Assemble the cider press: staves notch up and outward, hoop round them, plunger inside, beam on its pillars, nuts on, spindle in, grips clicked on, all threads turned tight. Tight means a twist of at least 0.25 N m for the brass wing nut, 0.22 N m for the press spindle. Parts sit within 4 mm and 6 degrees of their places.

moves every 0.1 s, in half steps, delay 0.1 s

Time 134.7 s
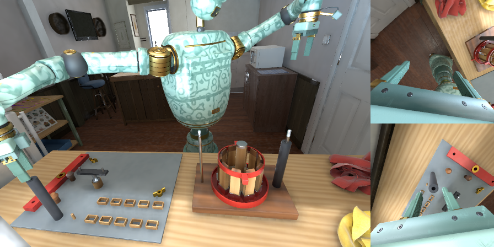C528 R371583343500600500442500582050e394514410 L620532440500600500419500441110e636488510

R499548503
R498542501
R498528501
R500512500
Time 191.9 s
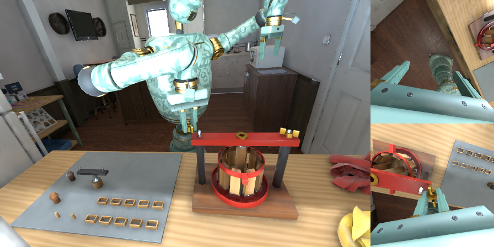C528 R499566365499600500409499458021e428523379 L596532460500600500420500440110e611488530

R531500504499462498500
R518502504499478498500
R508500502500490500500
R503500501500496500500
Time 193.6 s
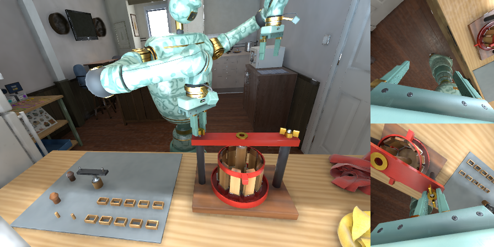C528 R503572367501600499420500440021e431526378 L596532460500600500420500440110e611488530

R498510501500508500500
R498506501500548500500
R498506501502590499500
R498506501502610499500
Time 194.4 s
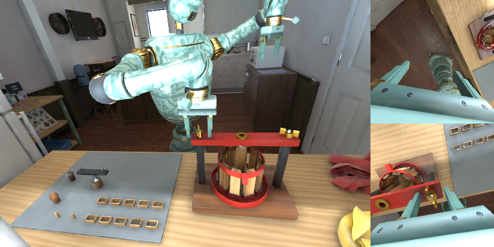C528 R503574367501600499402501520058e432531379 L596532460500600500420500440110e611488530

R503498505500498500500
R524498524500492500500
R547498541500488500500
R560498532500486500500
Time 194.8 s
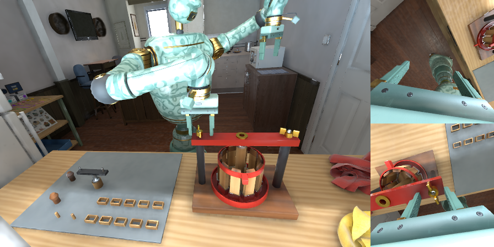C528 R507574370501600500401501516058e434531379 L596532460500600500420500440110e611488530

R559498505500486500500
R543498470500486500500
R523498445499486498500
R497498438499486498500
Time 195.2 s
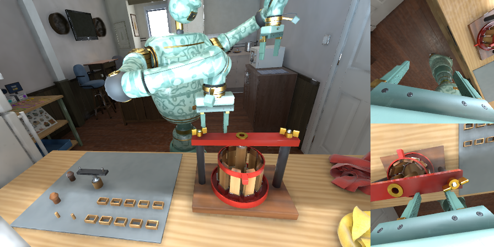C528 R517573367501600500400501505058e446530378 L596532460500600500420500440110e611488530

R473498449499486498500
R452500473500486500500
R443500503500486500500
R453500539498486501500
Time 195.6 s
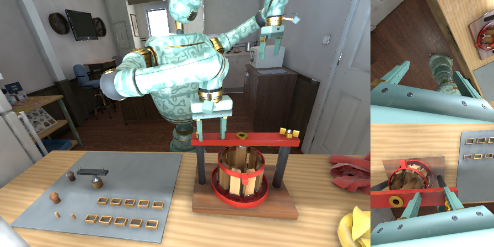C528 R510573361501600500400501495057e439528378 L596532460500600500420500440110e611488530

R471500570498486501500
R501500574500486500500
R525500559501486502500
R545500533501486502500
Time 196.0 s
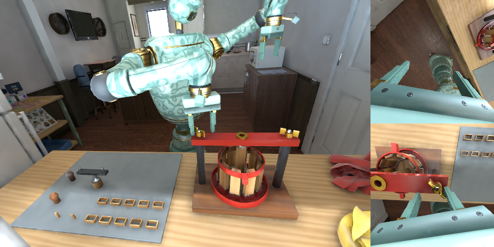C528 R508574374501600499401501484058e436529378 L596532460500600500420500440110e611488530

R553498506502486499500
R544498468502486499500
R529498439500486500500
R500498436499486498500
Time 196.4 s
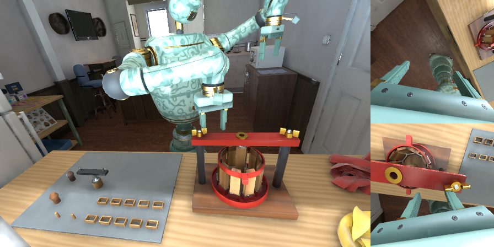C528 R517574369500600500403500474058e445528378 L596532460500600500420500440110e611488530

R473500453499486498500
R451500481499486498500
R445500507498486501500
R447500542498486501500
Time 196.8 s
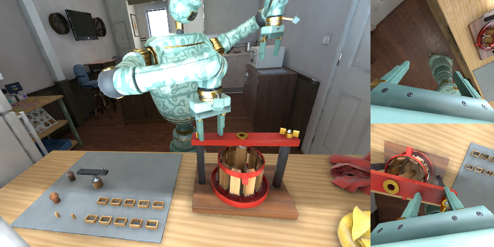C528 R511574363501600499406501465057e441527378 L596532460500600500420500440110e611488530

R461500568500486500500
R492500570500486500500
R525498555501486502500
R546500527501486502500
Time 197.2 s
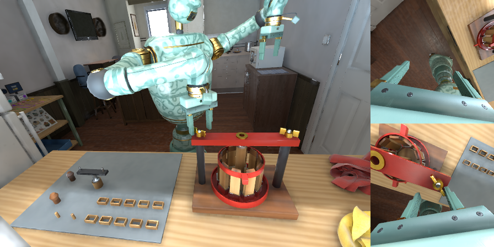C528 R507574376501600499411500455058e434527378 L595532460500600500420500440110e611488530

R554500499502486499500
R549498465502486499500
R535498443500486500500
R503498442499486498500
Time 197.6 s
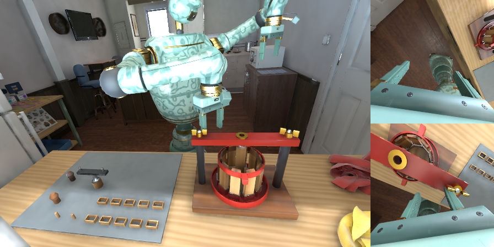C528 R517574371500600499416500446058e444526378 L596532460500600500420500440110e611488530

R470500457499486498500
R446500483499486498500
R438500510498486501500
R442500540498486501500
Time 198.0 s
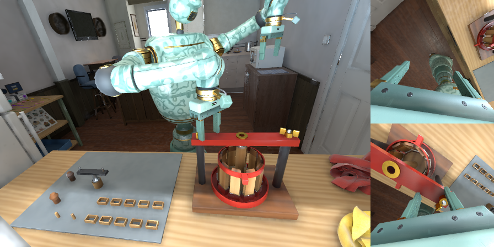C528 R510574366501600499421501438057e439525378 L596532460500600500420500440110e611488530

R456500562500486500500
R489500565500486500500
R524498553501486502500e528510497
R549498524501486502500
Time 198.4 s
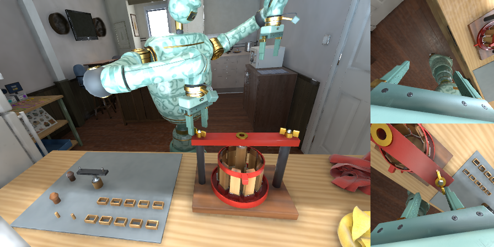C528 R505574378501600498429500429058e432526378 L595532460500600500420500440110e611488530

R558500494502486499500
R550498467500486500500
R535498450500486500500
R503500446499486498500
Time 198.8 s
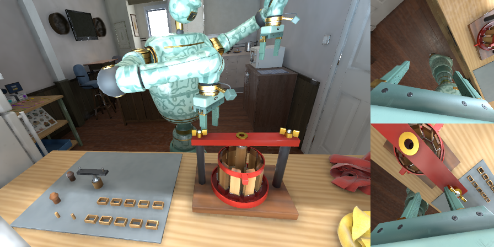C528 R515574373500600499437500423058e442525378 L596532460500600500420500440110e611488530

R471500454499486498500
R442500481499486498500
R431500512500486500500
R437500540500486500500
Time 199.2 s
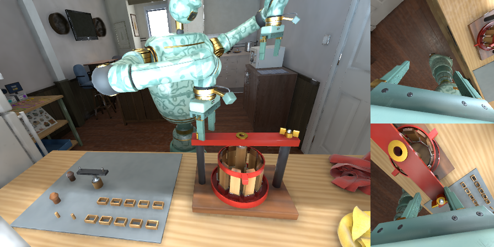C528 R508574368501600499444500417058e437524378 L596532460500600500420500440110e611488530

R455500547500488500500
R479500511500492500500
R499500469
R514500458501500502500
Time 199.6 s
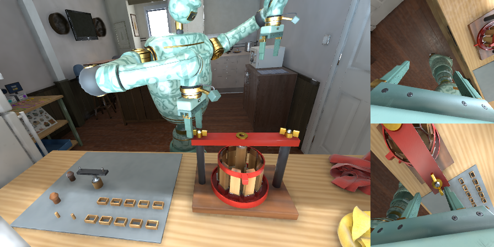C528 R501574371502600499451500413058e427524379 L596532460500600499420500440110e611488530

R521500471
R516498487
hold
R500500500
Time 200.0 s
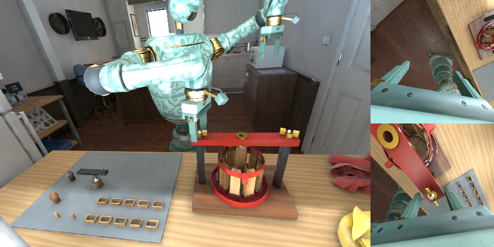C528 R503574367501600499450500413058e431524378 L596532460500600500420500440110e611488530

R498500501500500500460
R498498501500500500460
R498500501500500500460
R500500500499500498479
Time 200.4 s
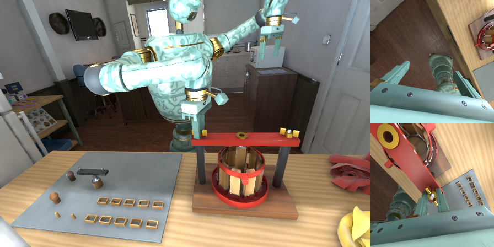C528 R503574367501600499450500413020e431524378 L596532460500600500420500440110e611488530

R500500500500508500500
R500500500500546500500
R500500500500588500500
R500500500500610500500
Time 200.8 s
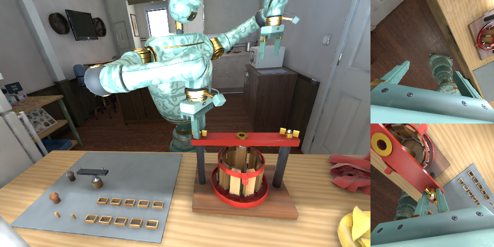C528 R503574367501600499432500427019e431524378 L596532460500600500420500440110e611488530

R500500500500614500500
R498500501500614500500
R497500499500606500500
R497500499500568500500
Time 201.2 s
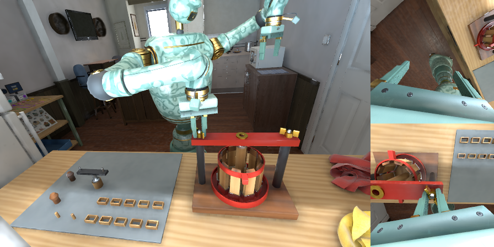C528 R504574367501600499400501508020e432529379 L596532460500600500420500440110e611488530

R497500499500528500500
hold
hold
R498500501500520500500
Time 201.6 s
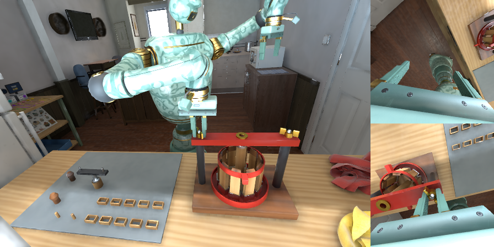C528 R504574367501600499402501519020e432530379 L596532460500600500420500440110e611488530

R498498501500534500500
R498498501500526500500
hold
hold
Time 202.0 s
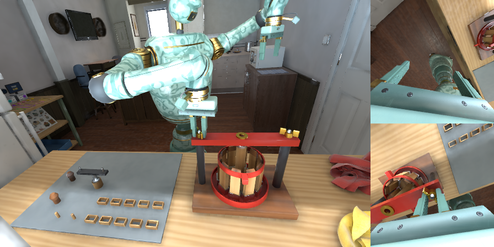C528 R504574366501600499406501533020e432530379 L596532460500600500420500440110e611488530

R496498502500518500500
R496498502500530500500
R498498501502524499500
hold
